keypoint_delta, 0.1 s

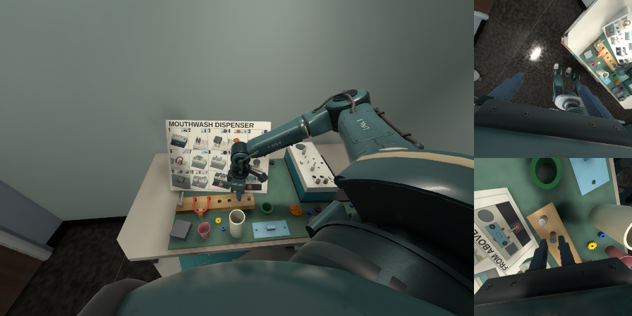R 11 533 381, 0 100 0, -18 0 -98, 22. L -436 1 54, 0 100 0, 82 0 57, 110. Base. Head -35 42. Camera 621, 0 67 74, 100 0 0

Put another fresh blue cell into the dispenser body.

R500517500500499500500499500 L500500500 B500500500 E500500
